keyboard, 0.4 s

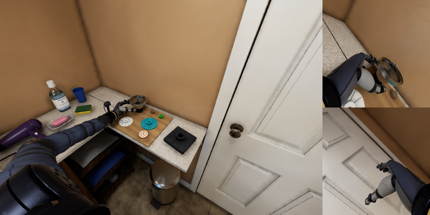R 588 123 89, 35 -2 94, 92 -18 -35, 96, tips 15 -12 123, 21 106 124, 4 106 125, -13 107 122, -28 104 102. L -191 531 702, 86 22 45, 46 0 -89, 78, tips 15 0 124, 24 -93 126, 6 -93 125, -10 -40 66, -22 -39 60. Base. Head 33 38. Camera 597, 0 61 79, 100 0 0

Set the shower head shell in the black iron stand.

L> d32 f2 w17
